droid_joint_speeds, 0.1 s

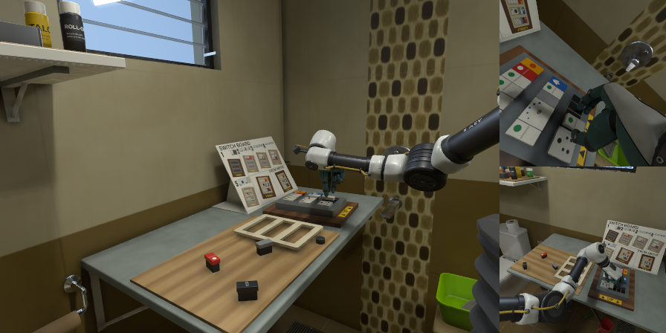R joints 27 46 62 1 -92 85, 389 -697 92, -1 -4 -100, -29 -96 4, 35, tips 14 22 124, 24 72 125, 6 72 125, -10 41 59, -22 40 54. Torso joints 365. Base. Camera 367 400 393, 28 -94 -18, -96 -28 -4

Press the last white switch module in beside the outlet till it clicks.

[0.10, 0.06, -0.24, 0.10, 0.18, -0.09, 0.63, 0.000, 0.000, 0.000, 0.000, 0.000, 0.000, 0.000, 0.000, 0.000, 0.000, 0.000, 0.000, 0.000, 0.000, 0.000, 0.000, 0.000, 0.000, 0.00]
